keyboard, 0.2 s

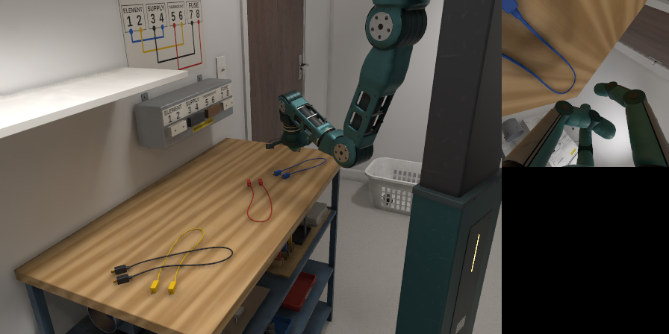R 161 515 1413, 27 59 76, 19 -81 56, 35, tips 0 30 107, 21 12 153, -21 12 153. Base. Camera 603, -1 39 92, 100 4 0

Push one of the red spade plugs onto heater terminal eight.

> x1 B 0 0 6.5
